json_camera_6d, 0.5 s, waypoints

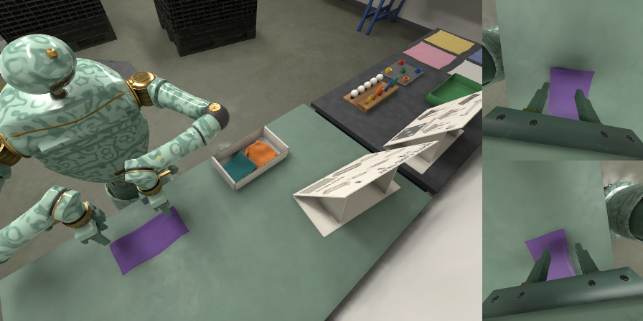R -449 243 718, 6 64 76, -52 -63 58, 48. L -270 162 773, 6 64 77, 54 63 -56, 49. Base. Camera 818, 0 -57 -82
{"right": {"position": [-0.449, 0.243, 0.718], "rotation": [-0.855, 0.429, -0.294, -0.516, -0.634, 0.576], "gripper": 0.048}, "left": {"position": [-0.270, 0.162, 0.773], "rotation": [0.840, -0.447, 0.308, 0.540, 0.629, -0.560], "gripper": 0.049}, "base": [0.000, 0.000, 0.000]}

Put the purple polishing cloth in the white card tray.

{"right": {"position": [-0.439, 0.219, 0.725], "rotation": [-0.999, -0.038, 0.016, 0.040, -0.820, 0.571], "gripper": 0.051}, "left": {"position": [-0.242, 0.212, 0.728], "rotation": [0.999, 0.019, 0.045, 0.008, 0.846, -0.533], "gripper": 0.049}, "base": [0.000, 0.000, 0.000]}
